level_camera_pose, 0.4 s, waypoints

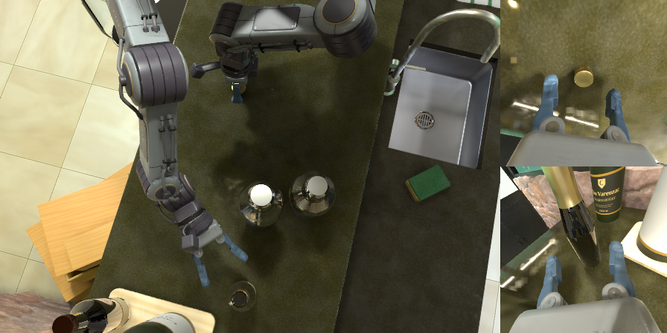R -63 934 14, 50 35 -79, -84 0 -54, 72. L -40 994 434, 0 100 1, 6 -1 100, 72. Base. Camera 1053, -1 97 23, 100 1 0
R484734254550535421416500446072 L490749359500600501506499600072 B500500500

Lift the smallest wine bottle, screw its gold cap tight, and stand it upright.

R494739239 L490758359500600501506499600048
